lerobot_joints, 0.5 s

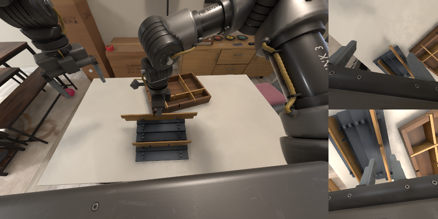R joints 116 2 -103 113 -69 19 115, 411 -10 143, 0 0 -100, 100 -5 0, 30. L joints 146 30 -126 119 -64 39 -151, 440 240 276, 0 0 -100, 60 -80 0, 110. Torso joints 669. Base. Camera 123 -6 536, 59 -5 -80, -9 -100 0
{"right_j1.pos": 115.9, "right_j2.pos": 2.0, "right_j3.pos": -102.9, "right_j4.pos": 113.0, "right_j5.pos": -68.6, "right_j6.pos": 19.1, "right_j7.pos": 114.7, "right_grip.pos": 27, "left_j1.pos": 145.7, "left_j2.pos": 30.1, "left_j3.pos": -126.0, "left_j4.pos": 118.7, "left_j5.pos": -64.1, "left_j6.pos": 38.9, "left_j7.pos": -150.6, "left_grip.pos": 100, "t1.pos": 669.0, "forward.pos": 0.0, "left.pos": 0.0, "turn_left.pos": 0.0}

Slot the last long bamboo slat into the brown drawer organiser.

{"right_j1.pos": 110.9, "right_j2.pos": 0.9, "right_j3.pos": -105.7, "right_j4.pos": 112.9, "right_j5.pos": -67.6, "right_j6.pos": 13.3, "right_j7.pos": 114.8, "right_grip.pos": 27, "left_j1.pos": 145.7, "left_j2.pos": 30.1, "left_j3.pos": -126.0, "left_j4.pos": 118.8, "left_j5.pos": -64.1, "left_j6.pos": 38.9, "left_j7.pos": -150.6, "left_grip.pos": 100, "t1.pos": 669.0, "forward.pos": 0.0, "left.pos": 0.0, "turn_left.pos": 0.0}
